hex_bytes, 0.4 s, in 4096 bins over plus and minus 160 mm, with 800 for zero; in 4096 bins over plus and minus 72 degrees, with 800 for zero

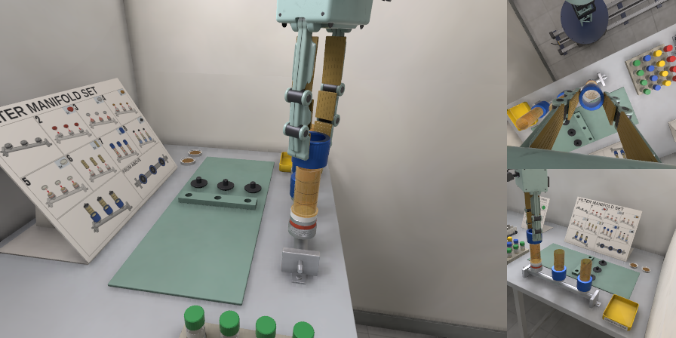R 96 153 447, 0 100 0, -67 0 -74, 58. Camera 389, 1 43 90, 100 -2 0

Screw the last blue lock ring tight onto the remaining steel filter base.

80080086A800800800B65
